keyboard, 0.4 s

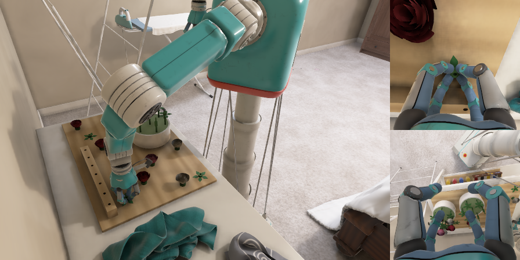R 22 350 1139, 0 100 1, -37 1 -93, 60, tips 0 -37 123, 36 0 123, 0 36 123, -36 0 123. L -200 698 593, 0 100 0, 98 0 -19, 11, tips 0 11 122, 12 0 122, 0 -14 122, -13 0 122. Base. Camera 723, 2 58 82, 100 -4 0

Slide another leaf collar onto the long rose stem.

L> r5 w1 x11 thumb 0 -2 -1 index -2 0 -2 middle 0 2 -1 ring 3 0 -2
